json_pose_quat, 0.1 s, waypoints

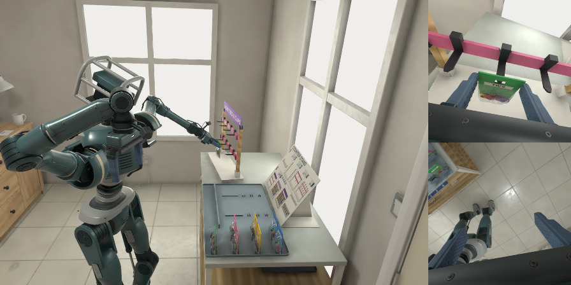R 333 -338 509, 1 0 -100, 0 -100 0, 110. L 272 749 154, 69 43 -58, 53 -85 0, 69. Base. Camera 815 -1016 933, -28 88 -38, 95 32 3
{"right": {"position": [0.333, -0.338, 0.509], "rotation": [0.001, 1.000, 0.001, 0.003], "gripper": 0.110}, "left": {"position": [0.272, 0.749, 0.154], "rotation": [0.127, -0.854, -0.243, -0.443], "gripper": 0.069}, "base": [0.000, 0.000, 0.000]}

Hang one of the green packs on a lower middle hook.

{"right": {"position": [0.333, -0.337, 0.509], "rotation": [0.000, 1.000, 0.000, 0.000]}, "left": {"position": [0.288, 0.759, 0.150], "rotation": [0.128, -0.854, -0.241, -0.443], "gripper": 0.065}}
